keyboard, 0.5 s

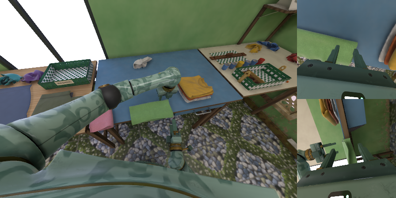R 149 593 232, 2 5 100, 0 100 -5, 70. L 101 519 380, -3 99 14, 97 0 23, 44. Base. Head 9 54. Camera 1370, 0 81 58, 100 0 0

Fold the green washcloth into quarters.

R> a2 f1 i2 e1 L> d8 f6 w5 e1 j1
